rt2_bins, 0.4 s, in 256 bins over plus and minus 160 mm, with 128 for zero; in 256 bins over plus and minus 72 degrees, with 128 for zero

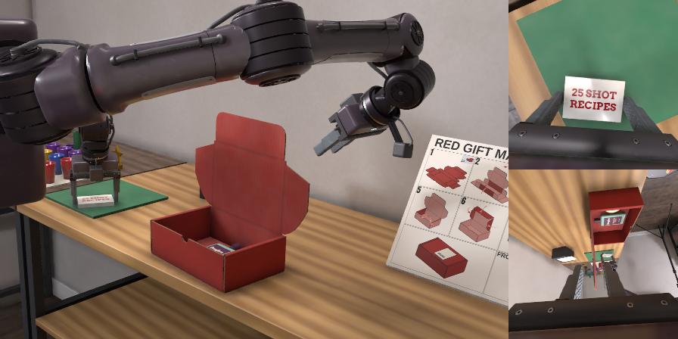R 612 -226 282, -4 76 -64, -100 -5 1, 32. L 480 465 26, 10 26 -96, 93 -36 0, 94. Base. Camera -219 -995 543, 62 74 -26, 77 -64 3

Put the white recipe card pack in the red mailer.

0 128 128 128 128 128 128 182 128 128 128 128 128 128 52 128 128 128
